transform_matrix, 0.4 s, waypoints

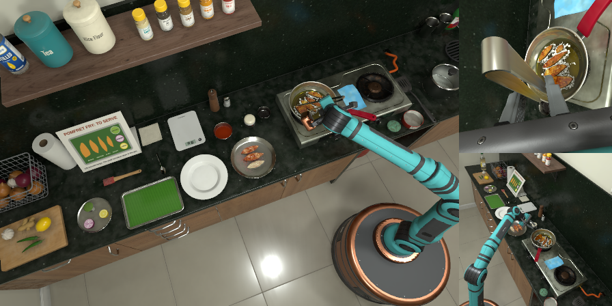R 666 401 363, 71 -25 -66, -70 -39 -60, 28. Base. Camera 53 914 1498, 39 -4 -92, -23 -97 -6
matrix: 0.103 -0.697 0.709 0.666 -0.886 -0.388 -0.253 0.401 0.452 -0.603 -0.658 0.363; gripper: 0.028
base: 0.000 0.000 0.000

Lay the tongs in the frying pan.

matrix: -0.376 -0.740 0.558 0.661 -0.924 0.253 -0.287 0.384 0.071 -0.624 -0.778 0.354; gripper: 0.027
